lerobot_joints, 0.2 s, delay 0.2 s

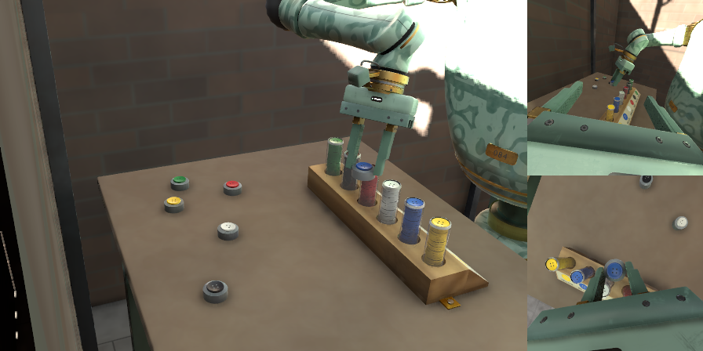R joints 81 37 -89 128 -156 101 38, 414 -91 160, 35 13 -93, 37 -93 1, 37. L joints 4 53 0 117 -68 73 -98, 381 201 269, 14 -99 -7, -99 -13 -10, 110. Torso joints 359. Base. Camera 1056 435 562, -56 -69 -46, -78 62 2
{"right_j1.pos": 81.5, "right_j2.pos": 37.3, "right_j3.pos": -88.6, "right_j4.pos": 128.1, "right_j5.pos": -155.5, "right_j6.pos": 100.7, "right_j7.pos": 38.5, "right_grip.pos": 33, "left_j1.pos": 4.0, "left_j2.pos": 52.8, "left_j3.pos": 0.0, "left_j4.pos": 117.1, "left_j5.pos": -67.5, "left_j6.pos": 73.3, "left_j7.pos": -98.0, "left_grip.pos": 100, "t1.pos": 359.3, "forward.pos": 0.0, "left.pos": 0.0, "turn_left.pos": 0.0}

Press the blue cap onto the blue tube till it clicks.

{"right_j1.pos": 82.7, "right_j2.pos": 32.0, "right_j3.pos": -92.1, "right_j4.pos": 131.8, "right_j5.pos": -157.1, "right_j6.pos": 101.5, "right_j7.pos": 41.9, "right_grip.pos": 23, "left_j1.pos": 4.0, "left_j2.pos": 52.8, "left_j3.pos": -0.1, "left_j4.pos": 117.0, "left_j5.pos": -67.6, "left_j6.pos": 73.3, "left_j7.pos": -98.1, "left_grip.pos": 100, "t1.pos": 360.1, "forward.pos": 0.1, "left.pos": 0.1, "turn_left.pos": 0.0}
